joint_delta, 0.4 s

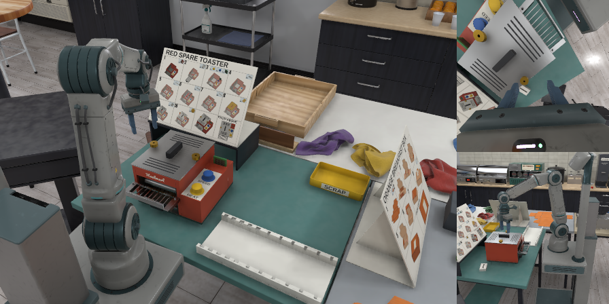R joints -23 4 -1 111 0 64 150, 431 149 270, 1 0 -100, -78 62 0, 59. Torso joints 440. Base. Camera -420 -522 913, 75 33 -58, 40 -92 0

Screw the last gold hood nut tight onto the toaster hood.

R495456506493502555511551 B500500500
